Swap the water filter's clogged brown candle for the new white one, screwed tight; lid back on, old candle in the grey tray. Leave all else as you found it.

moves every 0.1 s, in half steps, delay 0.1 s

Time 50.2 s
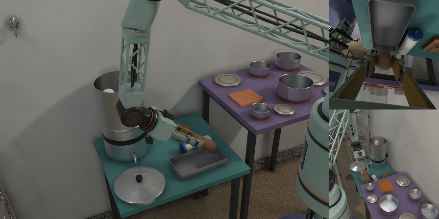C532 R519713524570564532458500591048e490547492

R486548493500498500507
R478540490
R473540487
R473540487
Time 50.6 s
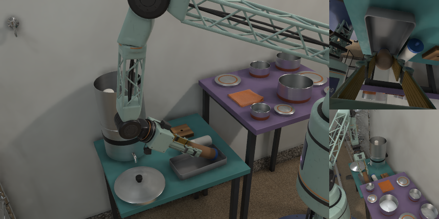C532 R515723522571563533458501591048e486558490

R474542489501500504500
R478544490
R482542492
R487532494
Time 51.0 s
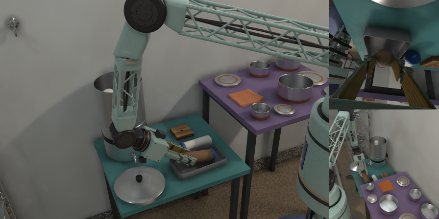C532 R510732520570563533458500591048e483567488

R493522496499500502510
hold
hold
hold
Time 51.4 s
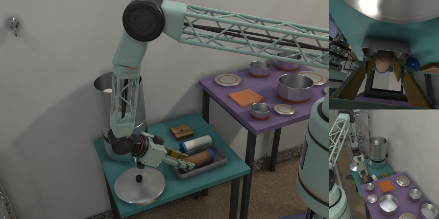C532 R509736519570563533458500591058e483570488

hold
hold
R494486498497500501500
R492470493499504504540
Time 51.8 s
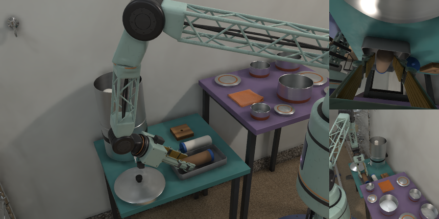C532 R509736519570564533458500591059e483569488

R494450485498516512540
R505442479497528522540
R524454481496546537540
R537476483496562549540
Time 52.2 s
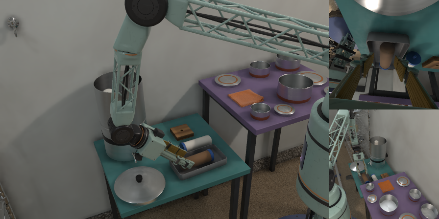C532 R508726516565572523470497595080e489549493

R545492492495570551540
R543496498496568549540
R536500519500568549540
R531500540505568548540
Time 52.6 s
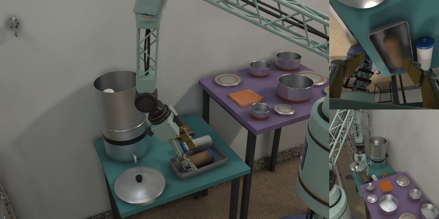C532 R517725514540591499517494598138e503529512

R523502569509566548531
R515504592516562546500
R509504604524560542500
R506504601528558537500
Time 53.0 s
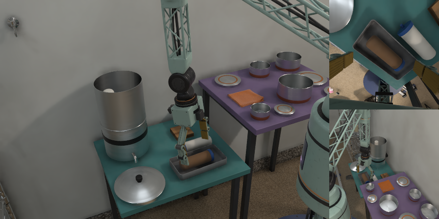C532 R521726529506600497561499579176e516523534

R506504595529554531500
R507504585530550525500
R505500565526542517500
R505500542520526511500
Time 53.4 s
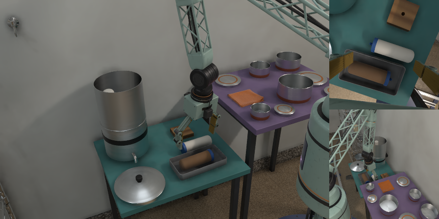C532 R522726547488598515586503550176e518527543

R503502522513514506500
R501502509
hold
hold
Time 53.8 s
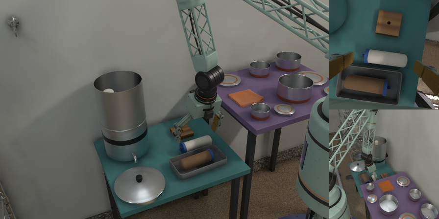C532 R522726552485596523591504542176e517528543

R500502500503500499500
hold
hold
R500508500
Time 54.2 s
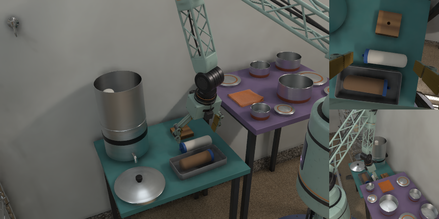C532 R522726552486596524591503542176e516529542

R497518501
R496536505
R496548505
R497558508
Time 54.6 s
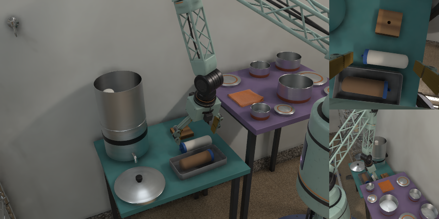C532 R522730552486596524591503542176e514533543

R497554508
R496540507
R499526502
hold
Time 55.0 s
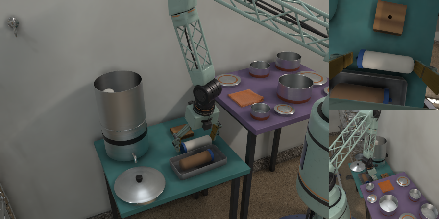C532 R521741554486596524591503542176e510545547

R500504500
hold
R499500502500500500460
R500500500500500500460
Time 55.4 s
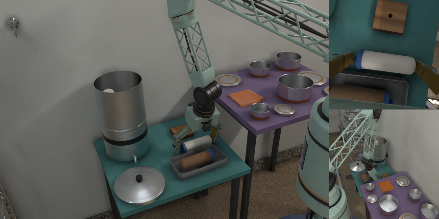C532 R521742554486596524591503542176e510546547

R500500500500500500460
R500500500500500500460
R500500500500500500460
R500500500500500500490
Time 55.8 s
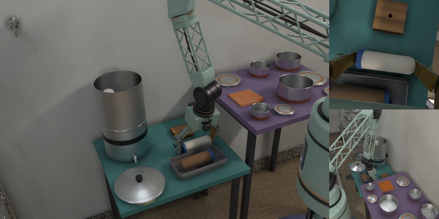C532 R521742554486596524591503542163e510546547

R500500500500500500490
R500502500500500500490
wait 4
R496494501
R485486499500498500500
R460476493500496500500
R431474487500492500500
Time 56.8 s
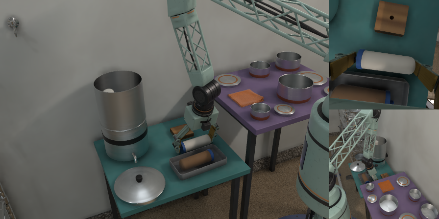C532 R518740553485596524590503544163e510543545

R405480480501488498500
R389490477500484500500
R385496478499480502500
R390496481499474504500
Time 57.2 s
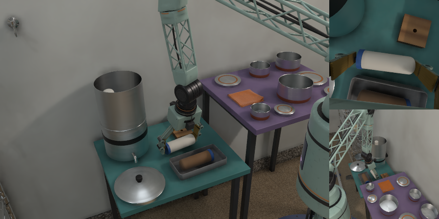C532 R499738550485596523586501551163e507538535

R404498490498460506500
R421504496498452506500
R445512500498458506500
R465520503499470504500
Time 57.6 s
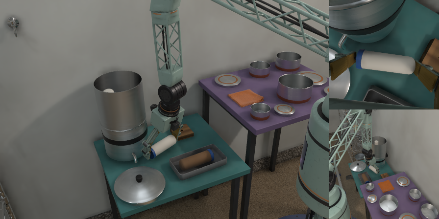C532 R479739547479596516566502575163e504540530

R484520503501482504500
R495516502
hold
hold
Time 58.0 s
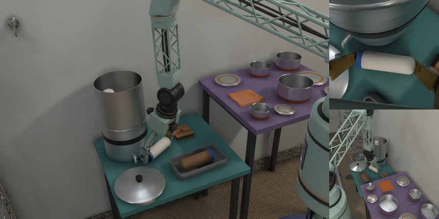C532 R477742548476596515560503580163e503543532

hold
R500500500498500499513
hold
hold
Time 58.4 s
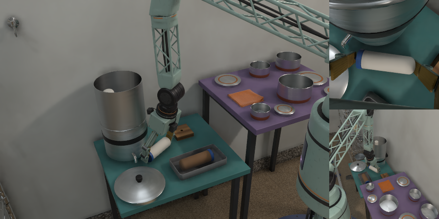C532 R477742548476596514560503580163e503543532

hold
hold
hold
hold
hold
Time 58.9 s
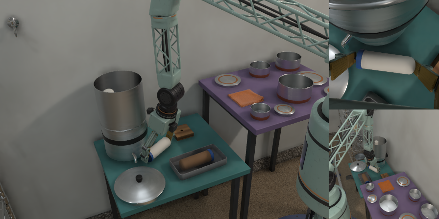C532 R477742547476596514560503580166e503543532

R500498500
R503488499
R503472499503502499500
R508446496
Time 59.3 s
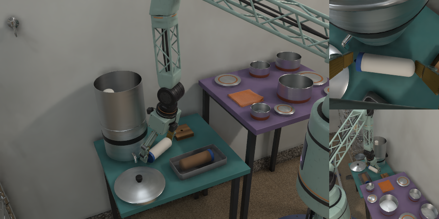C532 R477740547476596514560503580176e504540532

R511424493499506497460
R519414494492520493460
R527420490483538488460
R530432485470554481460
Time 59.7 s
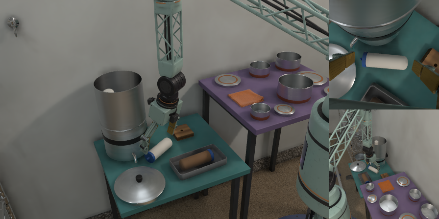C532 R480725546480597514568504573156e512524528

R531442483460562480460
R529456484458558481460
R524464485458550488460
R519468487458546492460
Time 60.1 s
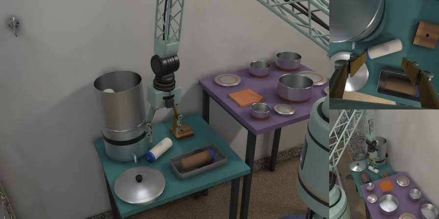C532 R486715543492600498590508542106e519516531

R515470493453550495500
R515476499449556495500
R511488512446560498500
R505506529446560503500
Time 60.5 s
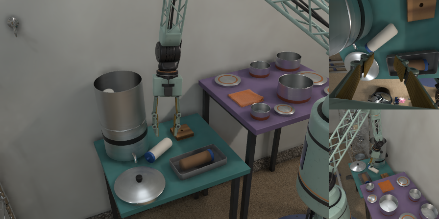C532 R490708541491594468600509498066e530517550

R496532554447560505500
R493554571451556508500
R490566579456552510500
R490564573464544511500
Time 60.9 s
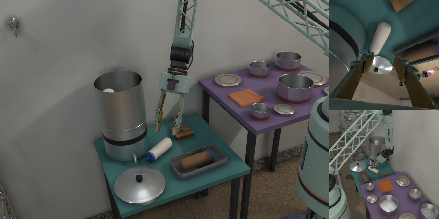C532 R489715552472580447590503457066e538538577

R493546552478530509500
R494526530489518509500
R498510512496510505500
hold
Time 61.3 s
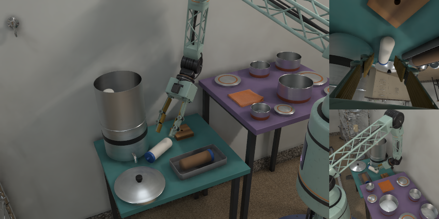C532 R488723561458569441581499441066e542550588

hold
hold
R500510494
R502520488
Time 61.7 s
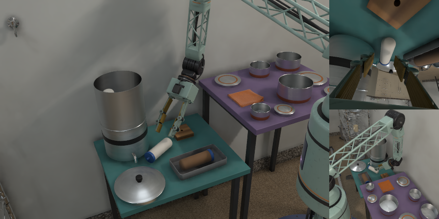C532 R488724562457569442580500440066e542551589

R500536481
R497546478
R491552478
R489550482
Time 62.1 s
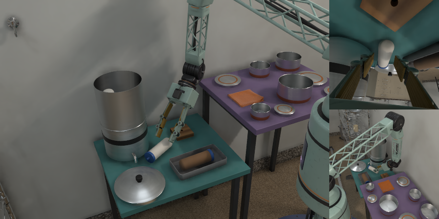C532 R488731557457569442580500440066e539559589

R489536488
R494524492
hold
R500504500
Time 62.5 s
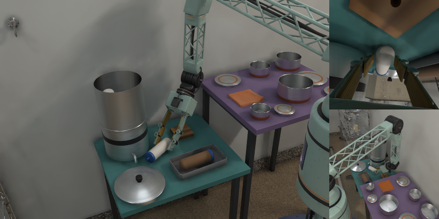C532 R486738555457569442580500440066e536564589

hold
R500500500500500500460
R500500500500500500460
R500500500500500500460
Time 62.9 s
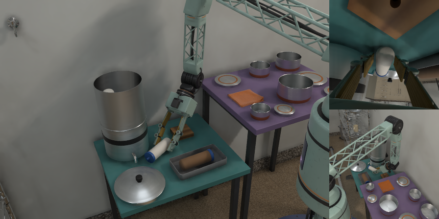C532 R486739555457569442580500440066e536564589

R500500500500500500460
R500500500500500500460
R500500500500500500490
R500500500500500500490
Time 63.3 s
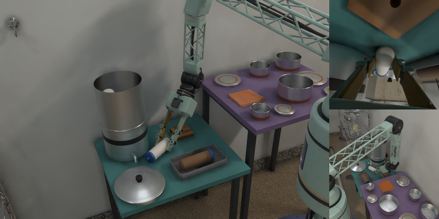C532 R486739555457569442580500440048e536564589

R500500500500500500490
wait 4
R500490500
R500478500
R500454500
R500430500501498498500
R504404499503494491500
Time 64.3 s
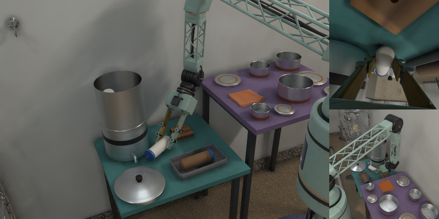C532 R486732555457570443580500440048e537555586

R505388498504492482500
R507380498506490477500
R507378498508488475500
R507372498510488476500
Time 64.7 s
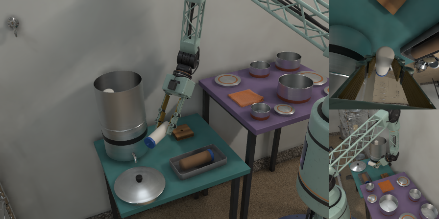C532 R487710555468577445582494443048e540529573

R507368498510490476500
R506366500510490476500
R506366500508488475500
R509366499510488472500
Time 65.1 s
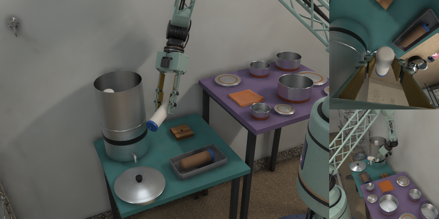C532 R489682555484586451583486447048e546504556

R509368499512488470500
R504366499517486468500
R500368500521484465500
R486372504531482460500
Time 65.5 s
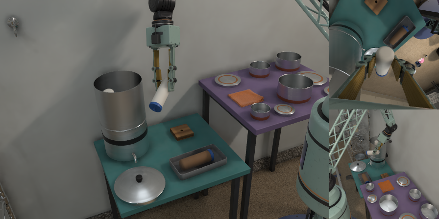C532 R491655555505592461584475451048e550489537

R471378509540482457500
R451394513551484456500
R435412518560490459500
R414432521569494466500
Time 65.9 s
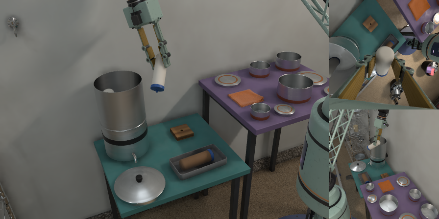C532 R484631557534594491580466451048e541487518

R397446524576498475500
R384464524579498487500
R378478522575498496500
R401488517559496501500
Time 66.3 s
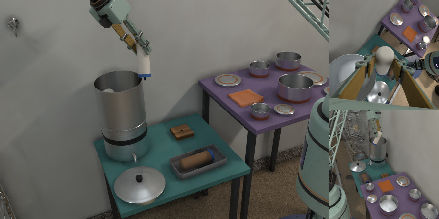C532 R463621562547581535576483437048e522500502

R433496511539494503500
R466498505522494503500
hold
hold
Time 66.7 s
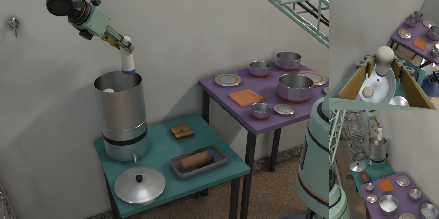C532 R451620564546570555577499436048e515506496

hold
R500504500
R498522499499500502500
R498546499
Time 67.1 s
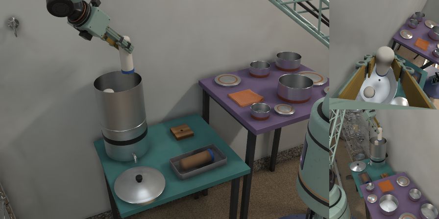C532 R451620564545571555577500437048e515505496

R500576500499500502500
R500598500
R498610499
R498614499
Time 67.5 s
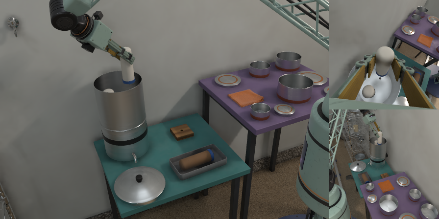C532 R451637564545571555577500436048e509514498

R500610500
R500602500
R501586498
R501570498
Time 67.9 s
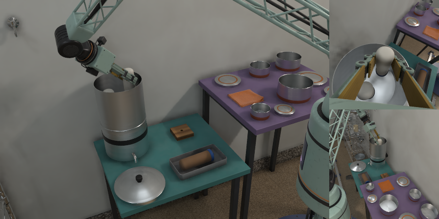C532 R451658564545571555577500436048e503524499

R500550500
R500536500
R500524500
R499518497
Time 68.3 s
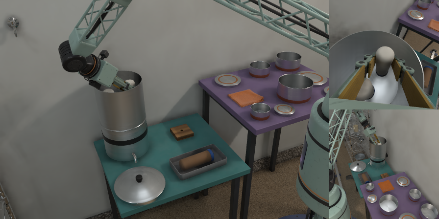C532 R451670564544571555577500437048e499531500

R500514500
R500508500
R500504500
hold
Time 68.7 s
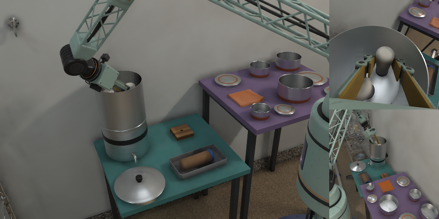C532 R451673564544571555577501437048e498532500

hold
R498502499498510499500
R498502499498522499500
R497502501500536500500
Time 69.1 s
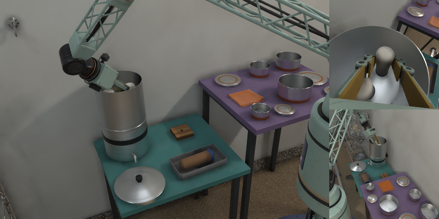C532 R451673564547571552574500433048e498533501

R497504503500540500500
R499504504501544503500
R499504504501542503500
R499504504501542503500
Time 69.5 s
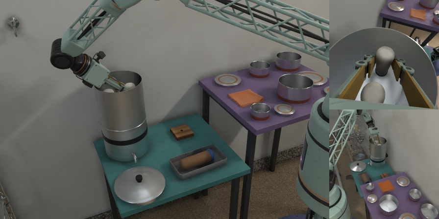C532 R450673564561571534550499413048e494546509

R499504502503542503500
R499504502503536503500
R499504502503528503500
R500504500504514501500
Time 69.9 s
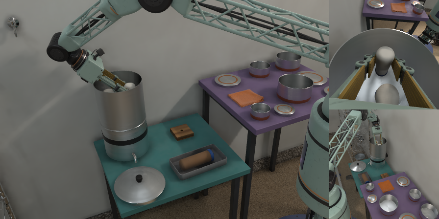C532 R450673565569571514521499402048e492560520

hold
R501504498502500501500
hold
hold
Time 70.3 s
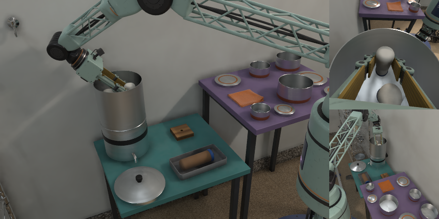C532 R450673565569571513519500402048e492560520

R500504500502500501510
R500504500502500501508
hold
hold
R500500500499500502500
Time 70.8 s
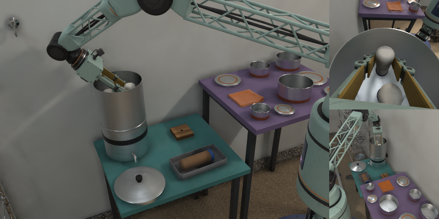C532 R450673565569571514519500402056e492560520

R502494501493496508500
R502490501484490516500
R504480501476484526500
R502476501472480533500
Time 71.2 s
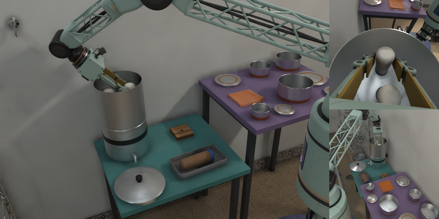C532 R450672565564576512524495403056e496549521

R504470501470476538500
R502470501471474543500
R502468501474472544500
R504466501476468545500
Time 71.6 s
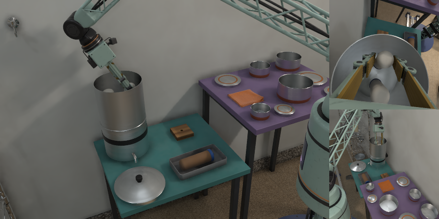C532 R451667565541591505544485412056e511523524

R504466501479462548500
R504464501485456550500
R504466501488446542500
R504476501493434527500
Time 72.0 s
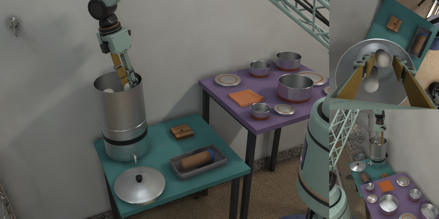C532 R452661565510600501572494431056e529501525

R501490503495424513500
R500498500498420506500
R499500502497416501500
R500500500498416499500
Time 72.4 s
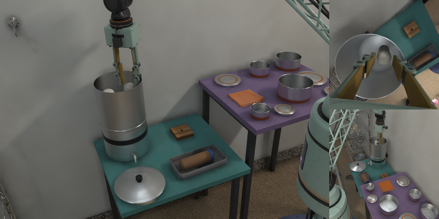C532 R452659565500600500598500479056e533497525

R500500500500416500500
R500502500500416500500
R501502503500416500500
R501500503500416500500
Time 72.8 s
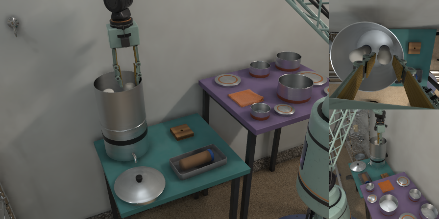C532 R452658565500600500592500540056e532497525

R502500501500414500500
R500502500500414500500
R500506500500416500500
R500508500500416500500
